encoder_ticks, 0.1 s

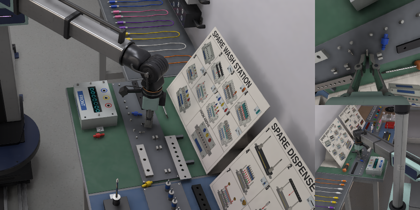R joints -44 84 186 186 0 -84 153, 642 579 19, 0 0 -100, -95 33 0, 8. Torso joints 699. Base. Camera 1760 216 1137, -71 25 -66, 25 96 9
1543,3000,186,186,2047,1097,3794,8,699,0,0,2048

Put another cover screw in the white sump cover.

1545,3018,183,183,2052,1086,3791,0,699,0,0,2048
